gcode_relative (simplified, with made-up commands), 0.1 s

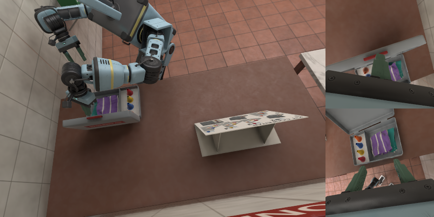R 454 11 1097, 21 50 -84, 72 -66 -22, 66. L 625 338 1131, 32 10 -94, 28 -96 0, 0. Base. Camera 602 870 1816, -26 -36 -90, -64 76 -11

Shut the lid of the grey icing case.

T2 G91 G1 X11.4 Y12.1 Z-9.3 A0.0 B0.0 C0.0 S0.1
